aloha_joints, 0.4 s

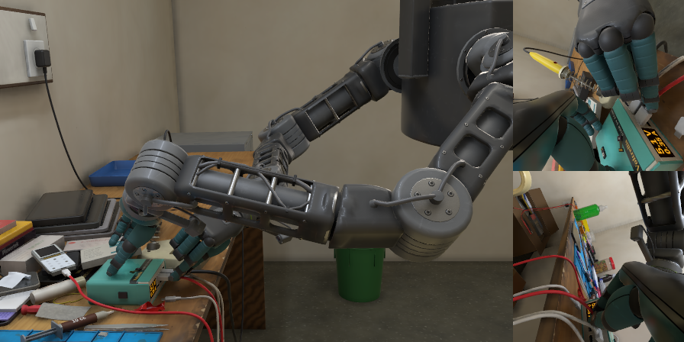R joints 58 4 -86 81 -11 -45 38, 599 197 794, 74 3 -68, 35 84 42, 0, tips 17 41 126, 18 52 126, 6 44 65, -10 43 58. L joints 48 29 -33 71 83 -69 -100, 687 172 817, 56 -17 -81, 23 97 -5, 54, tips 14 -12 125, 21 -81 125, 4 -82 125, -12 -82 122. Torso joints 223. Camera 598 1006 1133, -16 -96 -22, -98 17 -3
[0.833, 0.498, -0.577, 1.241, 1.451, -1.207, -1.739, 0.57, 0.014, -0.012, 0.125, 0.021, -0.081, 0.125, 0.004, -0.082, 0.125, -0.012, -0.082, 0.122, 1.013, 0.073, -1.497, 1.415, -0.191, -0.777, 0.662, 0.00, 0.017, 0.041, 0.126, 0.018, 0.052, 0.126, 0.006, 0.044, 0.065, -0.010, 0.043, 0.058, 0.223]

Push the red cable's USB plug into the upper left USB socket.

[0.811, 0.494, -0.611, 1.222, 1.419, -1.212, -1.751, 0.58, 0.022, -0.009, 0.125, 0.033, -0.078, 0.126, 0.004, -0.082, 0.125, -0.012, -0.082, 0.122, 1.000, 0.089, -1.486, 1.413, -0.224, -0.769, 0.681, 0.00, 0.016, 0.051, 0.121, 0.019, 0.041, 0.122, 0.006, 0.044, 0.064, -0.010, 0.043, 0.057, 0.222]
